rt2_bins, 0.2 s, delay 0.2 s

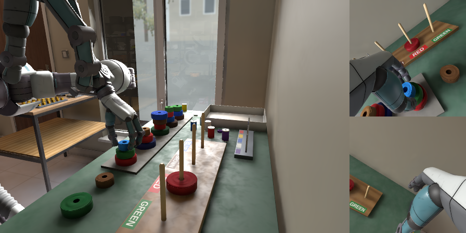R 785 -230 1214, 0 0 -100, 100 0 0, 119, tips 21 -14 152, 30 130 154, 6 130 155. L 643 152 934, 0 0 -100, -100 5 0, 46, tips 22 -24 153, 30 -90 155, 6 -90 155. Base. Camera 1054 -468 1246, -32 90 -29, 94 33 -1

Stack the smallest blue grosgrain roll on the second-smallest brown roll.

0 128 128 128 128 128 128 0 128 128 128 128 128 128 128 128 128 128 128 128 128 128 128 204 128 124 127 128 132 126 129 130 127 128 128 128
